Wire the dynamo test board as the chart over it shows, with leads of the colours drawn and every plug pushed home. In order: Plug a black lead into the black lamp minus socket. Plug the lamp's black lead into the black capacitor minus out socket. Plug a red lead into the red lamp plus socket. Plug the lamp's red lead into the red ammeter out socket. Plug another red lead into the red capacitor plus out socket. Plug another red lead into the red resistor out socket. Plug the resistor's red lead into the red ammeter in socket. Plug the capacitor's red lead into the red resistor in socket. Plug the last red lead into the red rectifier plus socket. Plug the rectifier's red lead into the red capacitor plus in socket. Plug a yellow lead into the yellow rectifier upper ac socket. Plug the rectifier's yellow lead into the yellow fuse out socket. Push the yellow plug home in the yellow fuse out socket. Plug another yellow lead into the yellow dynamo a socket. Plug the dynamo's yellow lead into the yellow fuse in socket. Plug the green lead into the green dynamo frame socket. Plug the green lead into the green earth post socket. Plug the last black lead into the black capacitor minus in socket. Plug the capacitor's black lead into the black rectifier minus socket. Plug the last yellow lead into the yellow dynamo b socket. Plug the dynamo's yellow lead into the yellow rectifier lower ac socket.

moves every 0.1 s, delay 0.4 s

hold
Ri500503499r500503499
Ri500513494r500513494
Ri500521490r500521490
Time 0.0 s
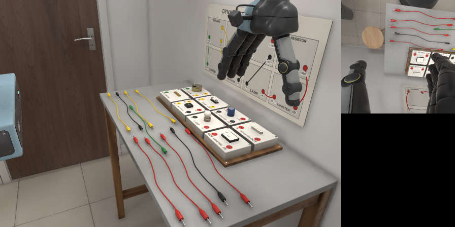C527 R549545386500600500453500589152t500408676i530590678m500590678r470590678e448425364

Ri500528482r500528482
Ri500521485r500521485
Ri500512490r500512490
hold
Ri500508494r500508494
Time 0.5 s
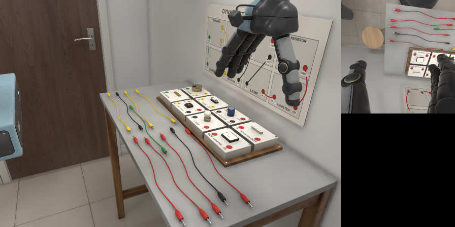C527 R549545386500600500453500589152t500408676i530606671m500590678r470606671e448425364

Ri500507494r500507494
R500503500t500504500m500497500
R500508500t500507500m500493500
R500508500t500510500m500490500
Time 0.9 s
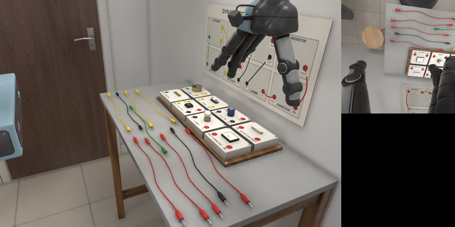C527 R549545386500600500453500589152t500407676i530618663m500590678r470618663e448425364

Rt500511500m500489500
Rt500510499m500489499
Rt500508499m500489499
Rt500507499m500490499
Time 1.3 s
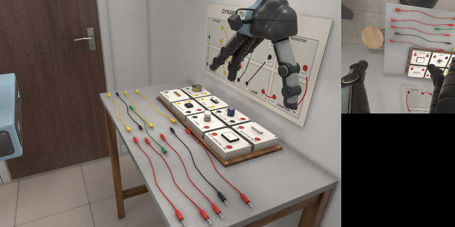C527 R549548386500600500453500589149t500412676i530624657m500585679r470624657e448425364

Rt500506500m500490500
Rt500507500m500489500
Rt500507500m500488500
Rt500508500m500488500
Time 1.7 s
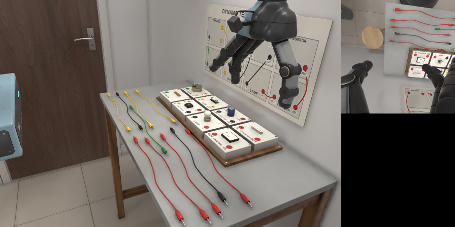C527 R549548386500600500453500589123t500424676i530625657m500571678r470625657e449425363

Rt500509500m500488500e498502500
R500499500t500509500m500488498e497506500
Rt500509500m500488492e495508500
Rt500509500m500488488e494510501
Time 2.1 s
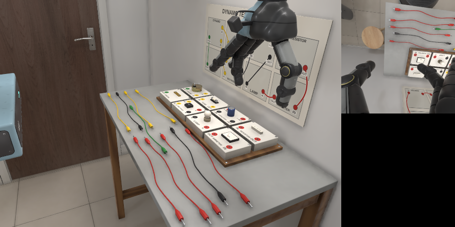C527 R549548386500600500453500589104t500431676i530625657m500558678r470625657e449425363

Rt500509500m500489485e494513501
Rt500510500m500490489e493515501
Rt500510497m500490494e493515501
Rt500511492m500490498e493516501
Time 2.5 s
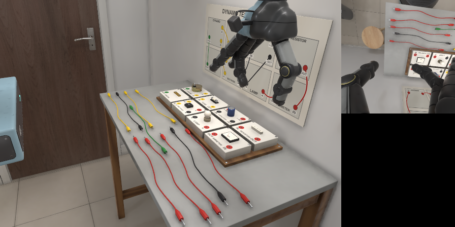C527 R549548386500600500454500589079t500440676i530625657m500543673r470625657e448427364

Rt500511487m500490499e493517501
Rt500511484m500490500e494517501
Rt500510488m500495500e494516501
Rt500509493m500495500e495515500
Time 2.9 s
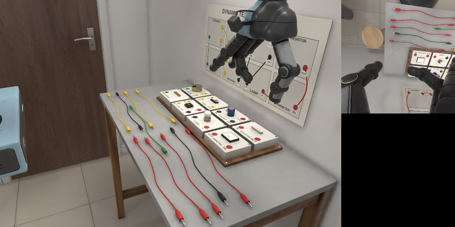C527 R549547386500600500453500589056t500451675i530625657m500530660r470625657e445433364

R500501500t500507498e496514500
Rt500506500m500498500e497511501
Rt500505501e498508501
Rt500507501
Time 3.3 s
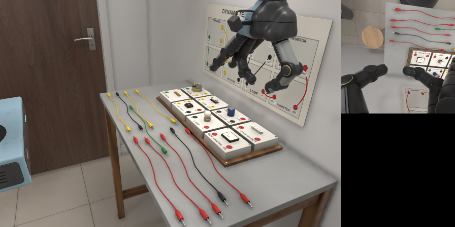C527 R549548386500600500453500588032t500465658i530625657m500520660r470625657e442440364

hold
Rt500506500
Rt500505500
Rt500502499i500499501m500495498r500499501
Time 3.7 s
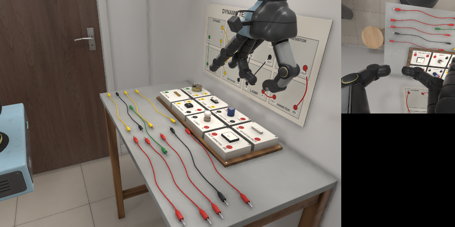C527 R549548386500600500453500588023t500471657i530625657m500518660r470625657e440445365

Ri500500499m500499500r500500499
Rt500501499m500499499
R500501501t500501500m500502501
R500501503501501500500i500505496r500505496
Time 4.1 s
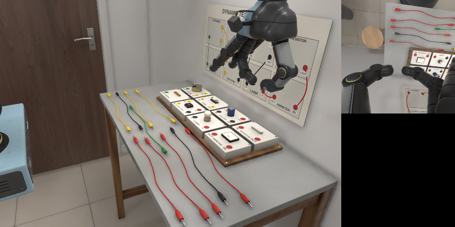C527 R549548386500600500453500589017t500478658i530625657m500518660r470625657e440445365

R500502506502502499500i500505496r500505496
R500503508503503498500t500501500
R500504512504504498500m500501500
R501505515505505498500
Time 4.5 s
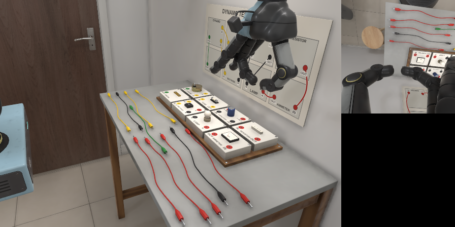C527 R549548386500600500454500589014t500479658i530620661m500517659r470620661e440446365

R501506518505506498500
R500506521506508498500
R500506523508509497500
R501506525509510497500
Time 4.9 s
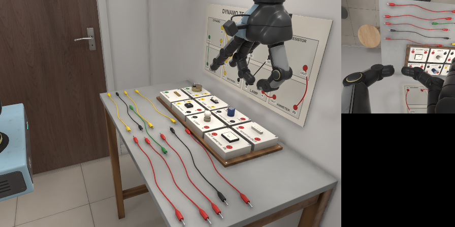C527 R549549391502600505458496591015t500479658i530625657m500518660r470625657e440445365

R501506527510512497500
R500507530510513498500e496500498
R500506531511514498500
R500506530512516498500
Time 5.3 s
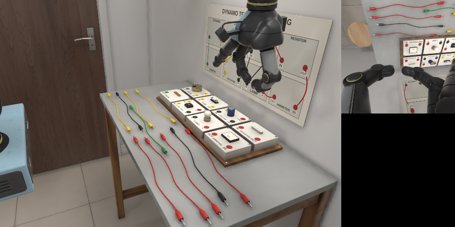C527 R550552400507599515470488595015t500480658i530625657m500518660r470625657e439445366

R500505531513517498500
R499505531513518499500
R499505530514520500500
R499504529515522500500e495498498
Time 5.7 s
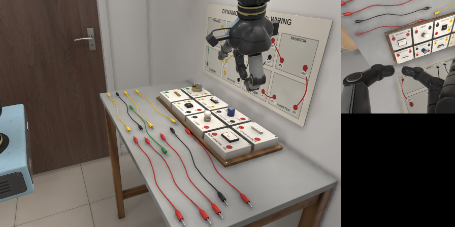C527 R550555413514595527489474596015t500480658i530625657m500518660r470625657e438445366

R499503527515523501500e495498497
R499503523515524502500
R498505521515525502500
R497506517515526503500
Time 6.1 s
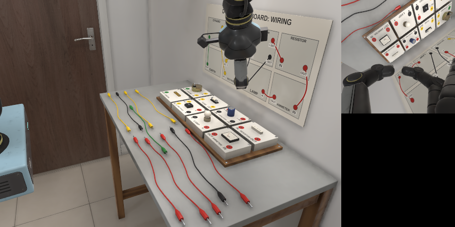C527 R550557426523590538513458590015t500480658i530625657m500518660r470625657e436444367

R497506513515528504500
R497507508515529505500e494498499
R495508504515530505500e495498497
R496509498515531505500
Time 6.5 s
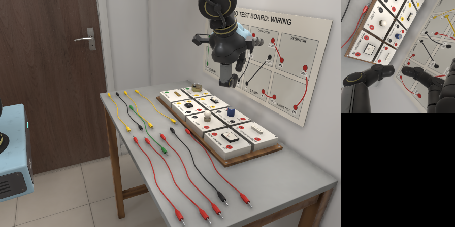C527 R550559437538580547547440565015t500480658i530625657m500518660r470625657e433443367

R497509494515532506500
R501508490516532506500
R505505488516531506500
R509503485516531507500
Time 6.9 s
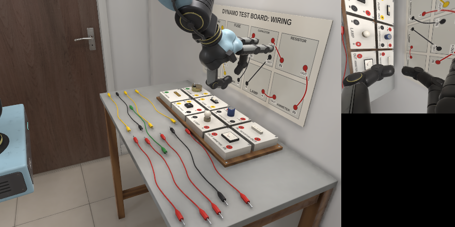C527 R548562440552573544573435522015t500480658i530625657m500518660r470625657e431442368

R510502487516530507500
R510503486516529507500e508504494
R509504483516529507500e510505489
R506506482516529507500e509504491
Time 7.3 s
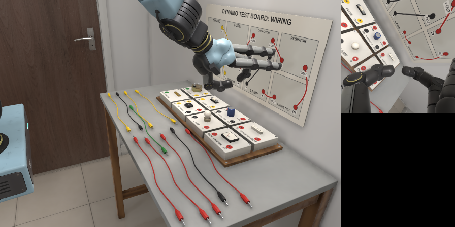C527 R550564436563570535578442476015t500480658i530625657m500518660r470625657e431442365

R502507484515528507500e507504493
R500508482515528508500e507504492
R497510482514528509500e508504492
R494511483513528509500e508504492
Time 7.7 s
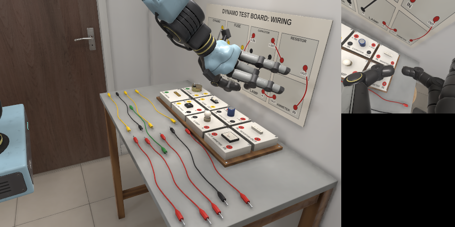C527 R554566428568570521558466426015t500480658i530625657m500518660r470625657e434443364

R490512486512527509500e507505492
R488513486512526510500e507505492
R486513487511526510500e507504492
R484512490510525510500e506504492
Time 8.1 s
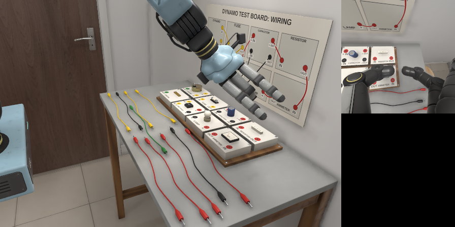C527 R554570420565576509524491403015t500480658i530625657m500518660r470625657e437445360

R482511492510524510500e506504492
R481511493509523510500e506504491
R480510495508522511500e506504491
R479509497507520511500e505505492
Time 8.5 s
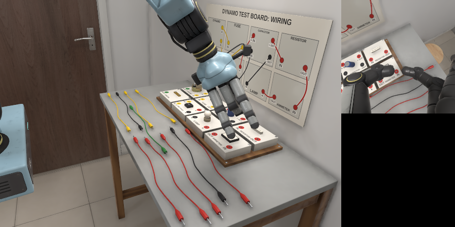C527 R548576414555584499484509402015t500480658i530625657m500518660r470625657e439446357

R479507498507519510500e505504492
R479507499506518510500e505504492
R479506501506517510500e506504492
R480505502505516510500e505504492
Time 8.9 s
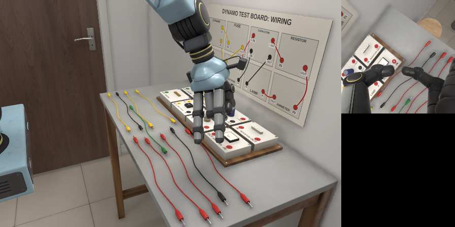C527 R539581411540592495449517416015t500480658i530625657m500518660r470625657e442448354

R481503502504514509500e504504493
R482502503504513509500e504504494
R483501503504512508500e504503494
R485501503503510507500e504503494
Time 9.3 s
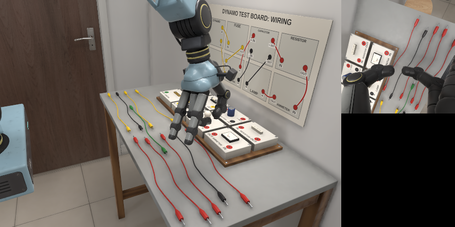C527 R530584411526596494428516432015t500480658i530625657m500518660r470625657e443449351

R487501504503509507500
R488500504502508506500
R490499503502507505500
R491499503502505504500
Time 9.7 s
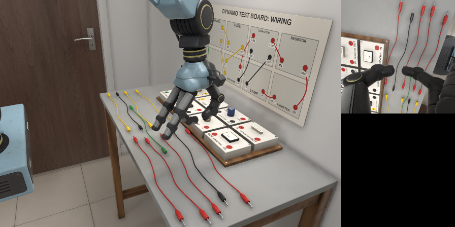C527 R522584412513599496414509450015t500480658i530625657m500518660r470625657e444450348

R494499502501504504500
R496500501501503503500
R497500501
hold
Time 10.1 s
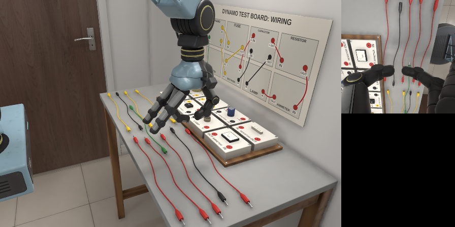C527 R516585414503600499408503462015t500480658i530625657m500518660r470625657e445451347

hold
hold
R501495498499500500500
R503492495
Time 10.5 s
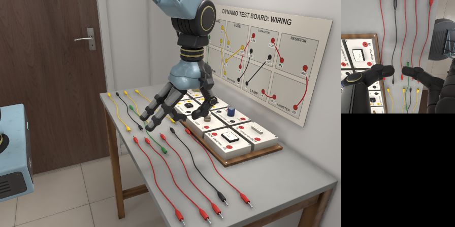C527 R514584414500600500406500465015t500480658i530625657m500518660r470625657e445451346

R507501487497500500500
R511515477495501500500
R516527467493500500500
R519534459491500499500
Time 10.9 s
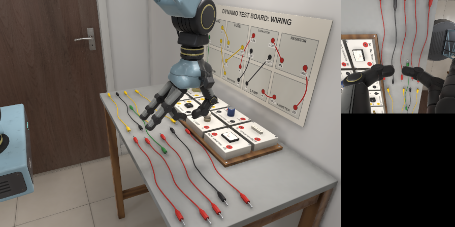C527 R514583414500600499406500465015t500480658i530625657m500518660r470625657e445451346

R522538455490500499500
R522538455489500499500
R521535458490500499500e525520498
R518531464491500498500e522518498
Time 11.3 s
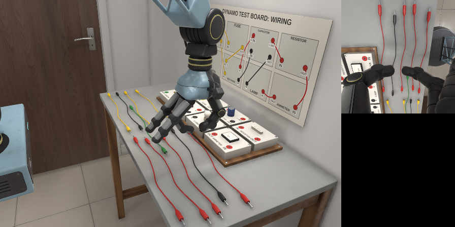C527 R519589405500600493406498466015t500480658i530625657m500518660r470625657e448453345

R512525475494500498500
R507518487496499499500
R502509495
hold
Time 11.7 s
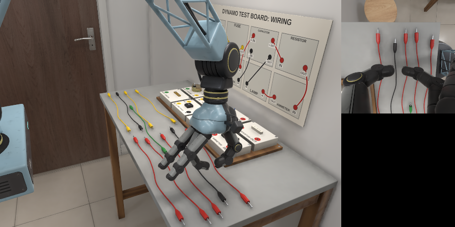C527 R529607383501598478406493466015t500480658i530625657m500518660r470625657e460462344

hold
hold
R504506495
R506512491
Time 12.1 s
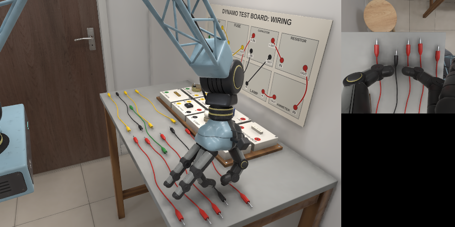C527 R532613378502596473406492466015t500480658i530625657m500518660r470625657e465467344

R505514492500499500500
R502513495
R501511497
R501509499500500499500
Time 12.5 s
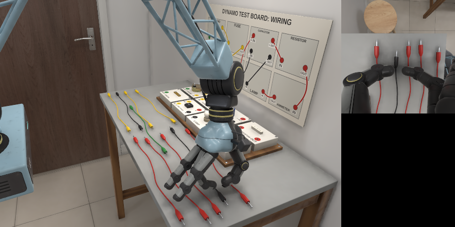C527 R533615376502596473406492466015t500480658i530625657m500518660r470625657e466467344

R500505500
hold
hold
hold
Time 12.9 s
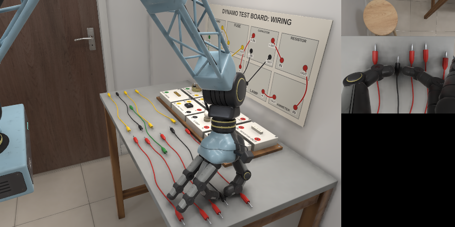C527 R534620374502596473407492465015t500480658i530625657m500518660r470625657e469470342

R500499500t500503501m500497500
R500498500t500504501m500495500
R500498500
Rt500504500m500495500
Rt500504500m500495500
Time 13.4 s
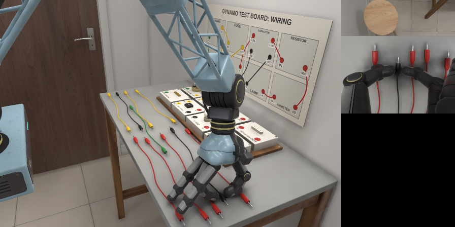C527 R534621374503596473407493465014t500480657i530625657m500518660r470625657e469471343

Rt500504500m500495500
Rt500501499i500499501m500497498r500499501
R500498500t500501498i500497503m500495497r500497503
R500488500t500503497i500496504m500493496r500496504
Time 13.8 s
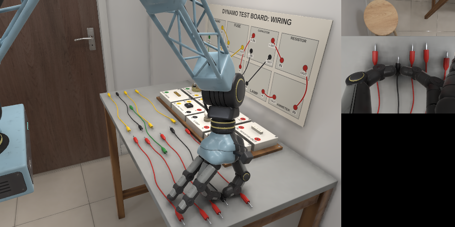C527 R534620374503596473407493465006t500484658i530625657m500513660r470625657e469470343

R499478501t500504498i500495504r500495504
R498475506502497501500t500505498i500495504m500493497r500495504
R497480513504493502500t500506497i500495504r500495504
R495486525507487504500i500495504m500492496r500495504
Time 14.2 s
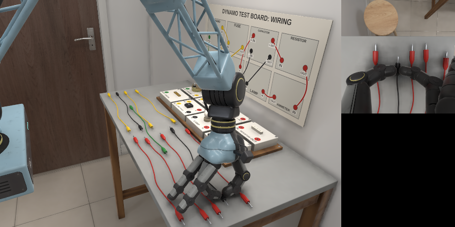C527 R534619374503596473407493465004t500484658i530624658m500512660r470624658e469470343

R492491536509481506500i500496503r500496503
R490494545511476508500t500506496i500496503m500490494r500496503
R490495550512473509500t500507496m500489494
R489495553512472511500m500488494
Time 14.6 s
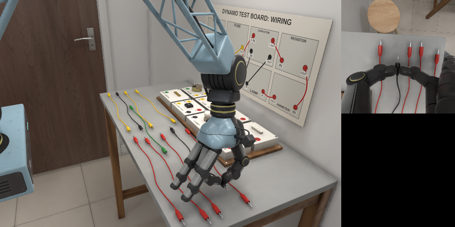C527 R533610377503597476409493460003t500484658i530615665m500512660r470615665e463465342

R489495555510472513500t500508495m500488493
R490495555509472514500m500487493
R490495555508472515500t500509494i500501499m500486492r500501499
R490496555506472515500
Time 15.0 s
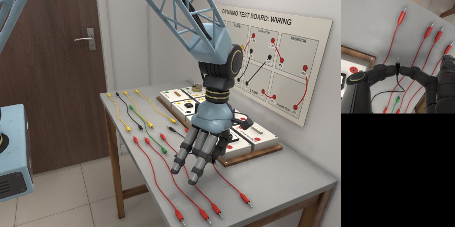C527 R529607396498600490428492431003t500485658i530610669m500512660r470610669e465469337

R490497555504473515500t500510494m500485491
R491498551502475514500i500502499m500484491r500502499
R492499544501479513500
R493505533500484510500t500511493i500502499m500483490r500502499
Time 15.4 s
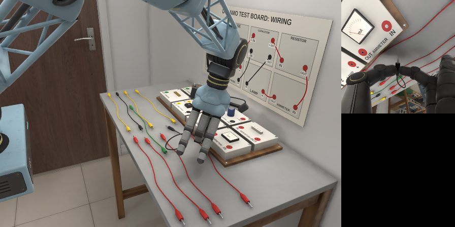C527 R523604423477597499470492405003t500485659i530609670m500512661r470609670e478483337

R495511522500489506500
R498517511500495503500t500510494i500499501m500486491r500499501
R499520503t500509494m500487492
R500514499t500506496i500499500m500492495r500499500
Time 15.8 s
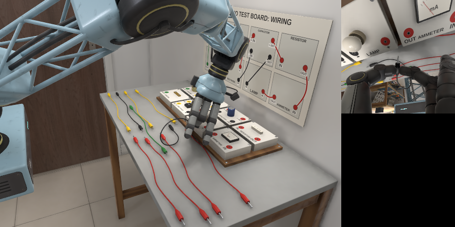C527 R519603443460591490507492401003t500484659i530609670m500511661r470609670e493499352

hold
R500500500i500499500r500499500
Ri500496502r500496502
Ri500494503r500494503
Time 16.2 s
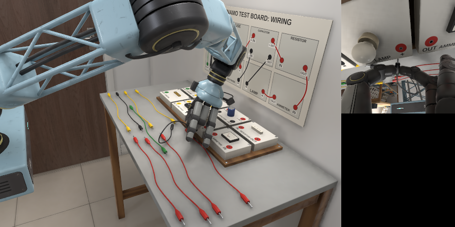C527 R518611447457589486514492401003t500484659i530608671m500511661r470608671e498507360

hold
R500499500i500494503m500492496r500494503
R503496501i500495502r500495502
R505493502500500499500
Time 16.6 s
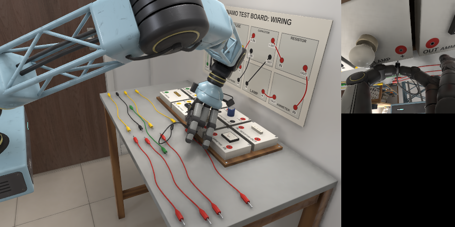C527 R518611447457590487514492401003t500484659i530606671m500511661r470606671e498507360

R506491502500499498500i500496502r500496502
R506490502500499497500
R508491502500500497500
R510492502500500497500
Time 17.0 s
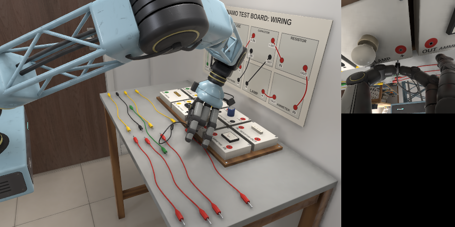C527 R519610447458590487514492401003t500485659i530598675m500512661r470598675e498507360

R510494501501500497500
R509496501501500497500
R508498501500499497500
R506499501500499498500
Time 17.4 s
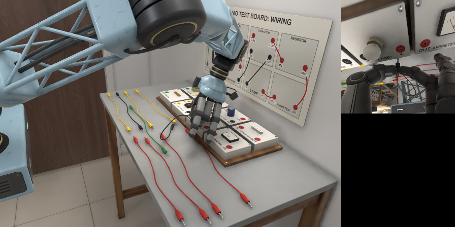C527 R522606448461591487514492401003t500485658i530595676m500512661r470595676e497505361

R502497500500500499500
R501494499
R500488500
R500483502500501500500
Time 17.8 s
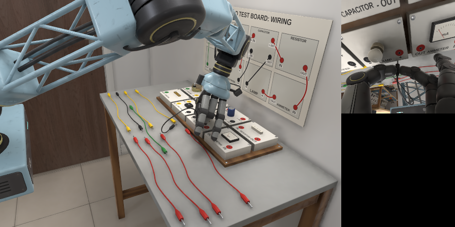C527 R526605449465593487515492401003t500485658i530595677m500512661r470595677e497503361

R500482508501505500500
R500485515502510500500
R500488524503517500500
R500492531503521500500m500491494
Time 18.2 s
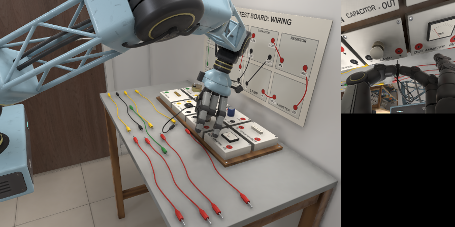C527 R526601449466593487514492401003t500485658i530595677m500512661r470595677e496502361

R500500531503521500500t500507496m500489493
R500508527504518499500m500487492
R500513515503511499500t500509495m500486491
R500514506501505500500t500510494m500484490
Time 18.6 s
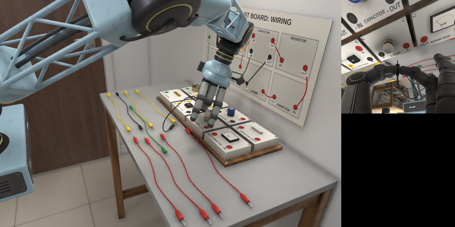C527 R526595457464593497495495400003t500485658i530595677m500512661r470595677e495499362

R500510501t500509495m500486491
R500504500t500506497i500499500m500490495r500499500
Rt500505497m500491495
hold
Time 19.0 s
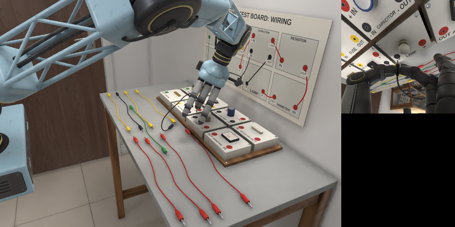C527 R526598467465593508474498404003t500485658i530595677m500512661r470595677e495500364

hold
Ri500501500r500501500
hold
hold
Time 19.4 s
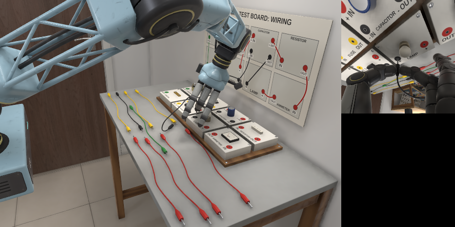C527 R526600467465593508473498404003t500485658i530594677m500512661r470594677e496501365

hold
hold
hold
hold
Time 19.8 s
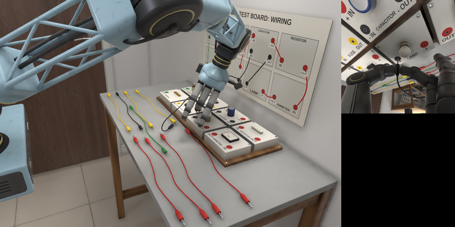C527 R526600467465593508473498404003t500485658i530595677m500512661r470595677e496501364

R500503500502500502500t500507496i500501499m500488493r500501499
R500506500503500504500t500508495m500486491
R499508499501500504500t500509495i500500499r500500499
R497506500m500485491
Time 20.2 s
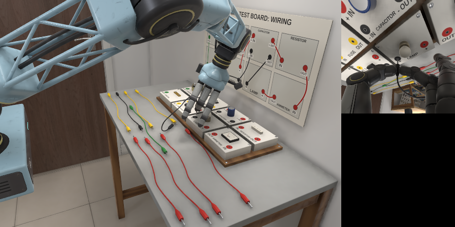C527 R526600467465593508473498404003t500485658i530595677m500512661r470595677e496501364

R497504501
R499504500
R500504500
R500504500499500500500
